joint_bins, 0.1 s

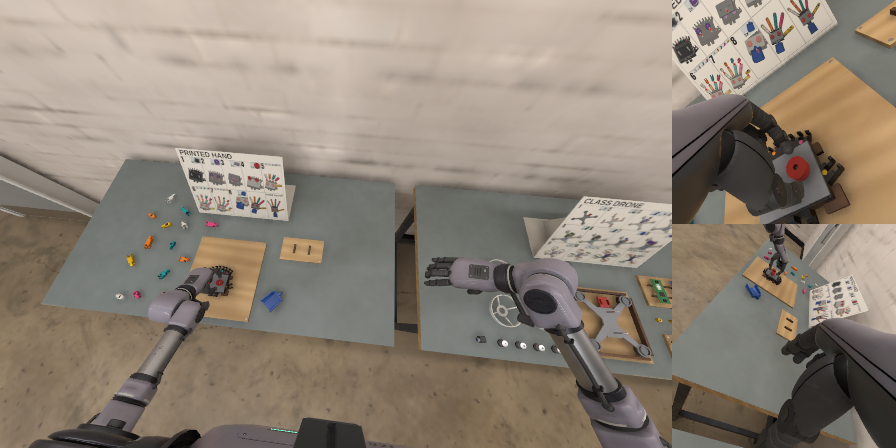R joints -12 55 130 82 -76 -48, 340 -300 299, 0 1 -100, 18 98 1, 96, tips 15 -12 123, 26 105 124, 5 106 125, -16 106 122, -40 102 103. L joints -30 34 92 27 -26 12, 298 481 62, -1 -1 -100, -100 -8 1, 18, tips 15 -23 124, 22 -69 125, 5 -43 74, -11 -40 66, -27 -38 60. Torso joints 705. Base. Camera 218 6 944, 39 4 -92, 11 -99 0

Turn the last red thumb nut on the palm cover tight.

128 128 128 128 128 128 255 128 128 128 128 128 128 128 128 128 128 128 128 128 128 128 129 121 126 95 118 172 49 128 128 128 128 128 128 128 128 128 128 128 128 128 128 128 128 128 128 128
